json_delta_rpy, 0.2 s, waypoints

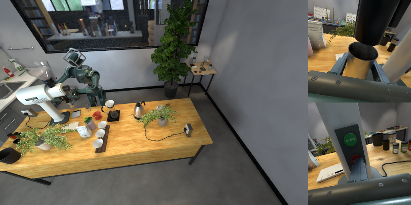R 634 -56 187, 93 36 -8, 36 -93 1, 0. L 546 163 228, 95 18 -25, 18 -98 0, 57. Base. Camera 1212 1520 1274, -68 -21 -70, -29 96 0

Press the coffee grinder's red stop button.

{"right": {"position": {"x": -3.0, "y": -2.7, "z": 1.0}}, "left": {"position": {"x": 0.3, "y": 0.3, "z": -0.1}, "grip": 0.43}, "base": {"forward": 0.0, "left": 0.1, "turn_left": 0.0}}
